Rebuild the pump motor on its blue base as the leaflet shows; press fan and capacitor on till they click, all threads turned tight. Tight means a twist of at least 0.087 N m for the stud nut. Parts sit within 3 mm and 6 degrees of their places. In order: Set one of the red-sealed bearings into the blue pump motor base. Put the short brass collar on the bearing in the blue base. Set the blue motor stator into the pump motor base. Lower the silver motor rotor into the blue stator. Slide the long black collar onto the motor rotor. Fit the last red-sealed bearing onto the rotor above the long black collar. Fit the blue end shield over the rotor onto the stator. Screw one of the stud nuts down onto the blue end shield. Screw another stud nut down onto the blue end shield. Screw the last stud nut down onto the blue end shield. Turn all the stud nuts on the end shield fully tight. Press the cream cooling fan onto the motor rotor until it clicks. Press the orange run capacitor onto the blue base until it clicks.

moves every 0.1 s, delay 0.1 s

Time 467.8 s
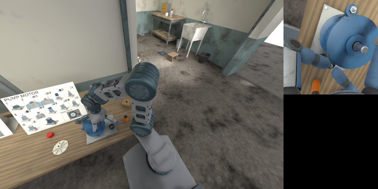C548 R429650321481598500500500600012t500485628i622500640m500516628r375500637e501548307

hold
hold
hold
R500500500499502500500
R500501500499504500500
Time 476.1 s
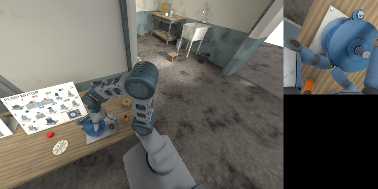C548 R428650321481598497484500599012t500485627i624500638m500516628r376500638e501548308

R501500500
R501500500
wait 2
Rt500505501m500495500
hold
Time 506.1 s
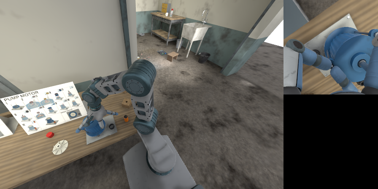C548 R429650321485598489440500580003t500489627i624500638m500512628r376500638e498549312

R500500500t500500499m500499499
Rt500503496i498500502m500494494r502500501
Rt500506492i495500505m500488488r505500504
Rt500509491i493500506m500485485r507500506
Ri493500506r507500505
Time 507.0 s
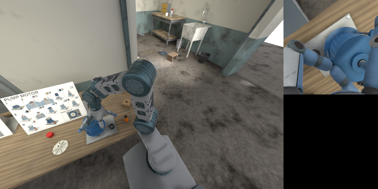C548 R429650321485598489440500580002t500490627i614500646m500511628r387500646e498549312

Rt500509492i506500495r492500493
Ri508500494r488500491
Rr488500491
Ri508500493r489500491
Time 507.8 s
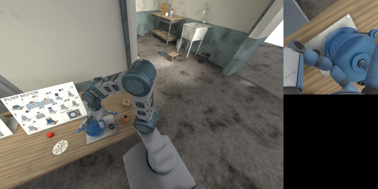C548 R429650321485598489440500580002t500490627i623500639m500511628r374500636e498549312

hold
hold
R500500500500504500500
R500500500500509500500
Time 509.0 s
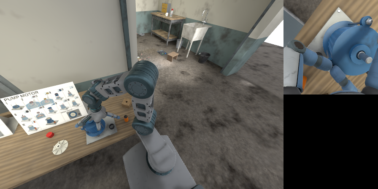C548 R429650321482598494468500595002t500490627i625500637m500511628r374500636e500549309

R500500500500512500500
R501501499500512500500t500507494
R501501499500512500500
R501501499499510500500
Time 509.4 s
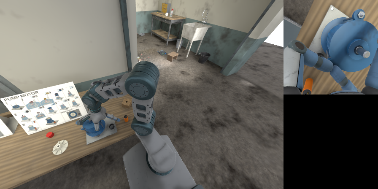C548 R429650321481598498485499599000t500492626i625500637m500511629r374500636e501548308

R501501499499506499500
Rm500485483
R501501499500501500500
Rt500507495
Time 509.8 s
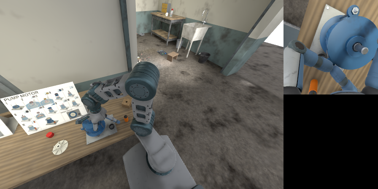C548 R429650321481598499495500600000t500492626i625500637m500511629r374500636e501548307

hold
Rt500503497m500492492
Rt500500499i501500500m500500499
Rt500498500i499500500m500502500
Rt500495500i499500500m500505500
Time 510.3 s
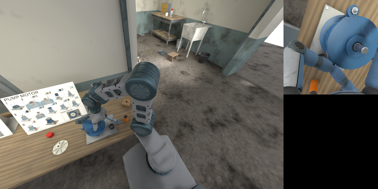C548 R429650321480598499496500600001t500492625i626500636m500512629r374500636e502548307

R500500500t500495501m500505500
hold
Rt500498501i502500499m500501499r501500501
Rt500498501i501500500
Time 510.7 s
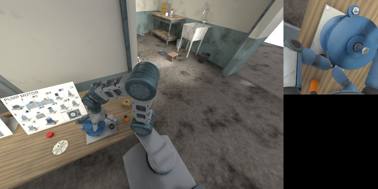C548 R429650321481598499496500600011t500487626i622500639m500516628r374500636e501548307

Rt500498501r502500502
Ri501500500
hold
hold
hold
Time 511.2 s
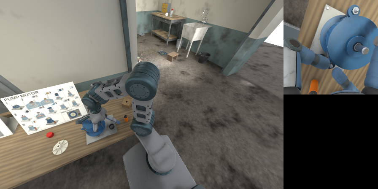C548 R429650321481598499495500600012t500485627i624500638m500516628r376500638e501548307

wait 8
Rt500504501m500495500
hold
Rt500505500m500495499
Rt500505500m500495500
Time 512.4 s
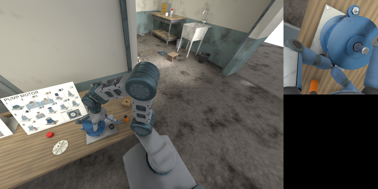C548 R429650321481598499495500600005t500488628i624500638m500512628r376500638e501548307

Rt500505500m500499500
Rt500502498m500497497r501500501
Rt500505494i497500503m500491491r505500505
Rt500507490i494500505m500486484r507500506
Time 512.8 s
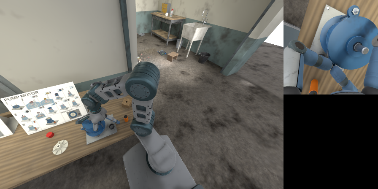C548 R429650321481598499495500600003t500490628i624500638m500512629r376500638e501548307

R500501500t500509490i493500506m500485484r507500506
Ri493500506m500484484r507500505
Ri493500505r507500505
Ri493500505r507500505
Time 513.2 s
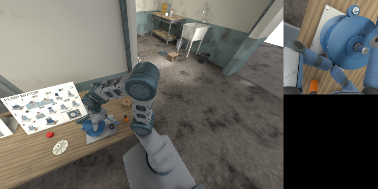C548 R429650321481598499495500600003t500490627i617500645m500512628r385500645e501548307

Ri493500505r507500505
Rt500509492i506500495r493500494
Rr491500493
hold
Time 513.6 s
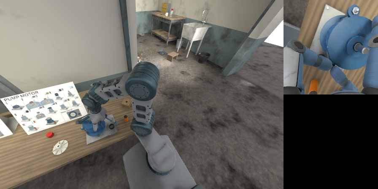C548 R429650321481598499495500600003t500490628i614500647m500512628r387500647e501548307

Ri508500493r490500491
Ri508500492
Rr494500494
hold
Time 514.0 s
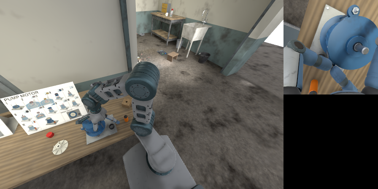C548 R429650321481598499495500600003t500490628i623500638m500512628r376500637e501548307

hold
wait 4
R500500500500504500500
R500500500500509500500
R500500500500511500500
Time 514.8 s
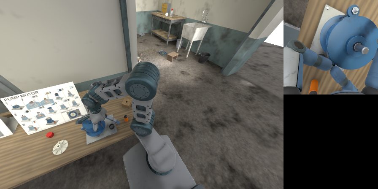C548 R429650321481598499497500600003t500490628i622500639m500512628r377500638e501548307

R500500500500511500500
R500500500500511500500
R500501500500512500500
R500501500500512500500e499500501
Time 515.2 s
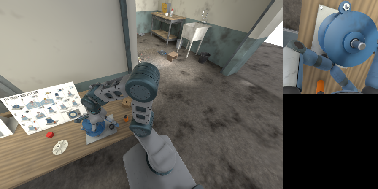C548 R429650321481598502513500599003t500490628i622500639m500512628r377500638e502548306

R500501500500511500500
R500501500500511500500
R500500500500511500500
R500500500500511500500
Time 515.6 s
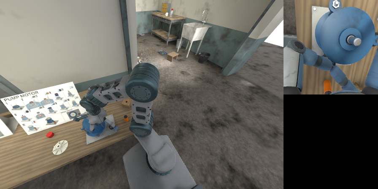C548 R429650321481598506530500596002t500490627i622500639m500511628r377500638e501548305

R500501500500510500500
R500501500500507500500
hold
hold
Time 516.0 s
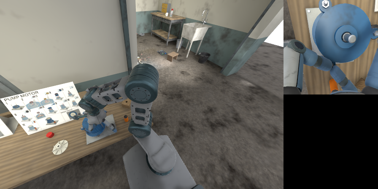C548 R429650321482598508543500590002t500490627i622500639m500511628r377500638e501548304

Rt500507494i503500498m500488488r498500498
Rt500502498i501500499m500496496r499500499
Rt500499500i499500501m500501500r499500500
Rt500496500m500504500r499500500
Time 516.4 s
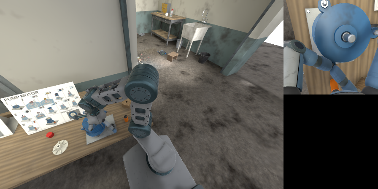C548 R429650321482598508543500590002t500490627i624500637m500511628r377500638e501548304

Rt500495500m500505500r501500500
hold
Ri501500500
Rt500499500i501500499r499500500
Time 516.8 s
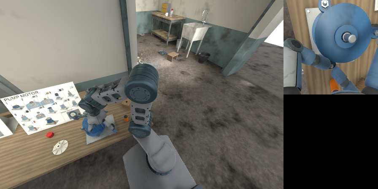C548 R429650321482598508543500590010t500486627i622500639m500515628r377500638e501548304

Ri501500499m500500499
Ri501500499
hold
hold
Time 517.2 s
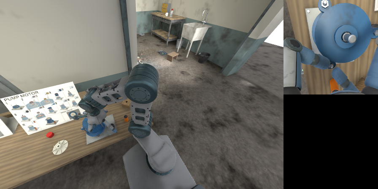C548 R429650321482598508543500590012t500485627i624500638m500516627r376500638e501548304

hold
R500500500501497499500
R500500500502483499500
R500500500503467498500
R501500501503459499500
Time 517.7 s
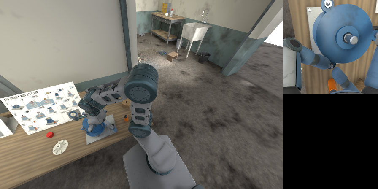C548 R429650321482598508534499594012t500485627i624500638m500516627r376500638e501548305

R500500500501457499500
R500500500498457500500
R500500500496460500500
R500500501496475500500
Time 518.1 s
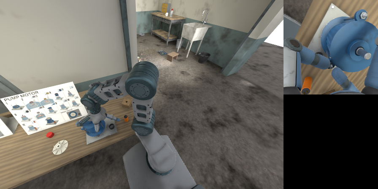C548 R429650321482598498473497596012t500485627i624500638m500516627r376500638e501549309

R500500500498491500500
hold
hold
R500500501500500500500
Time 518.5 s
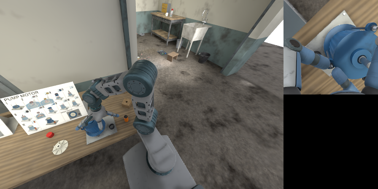C548 R429650321483598491452500588012t500485627i624500638m500516627r376500638e500549311

hold
hold
R500499500
hold
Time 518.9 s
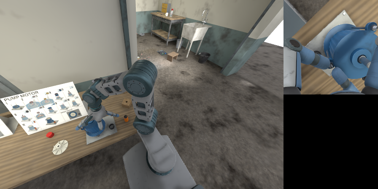C548 R429650321483598491452500588012t500485627i624500638m500516627r376500638e499549311

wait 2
Rt500505500m500495500
hold
Rt500505500m500495500
Rt500505500m500495500
